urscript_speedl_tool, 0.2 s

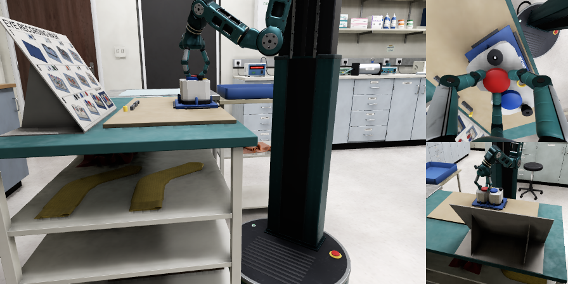R -80 27 1136, -2 100 2, 61 3 -79, 48, tips 0 -33 152, 27 16 152, -28 16 152. Base. Camera 1014, 0 26 97, 100 1 0

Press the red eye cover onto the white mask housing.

speedl(in_tool([0.001, 0.000, 0.006, 0.00, 0.00, 0.00]), a=5)
rq_move(199)
set_thumb([0.000, 0.000, 0.000])
set_index([0.000, 0.000, 0.000])
set_middle([0.000, 0.000, 0.000])
set_base([0.000, 0.000, 0.00])
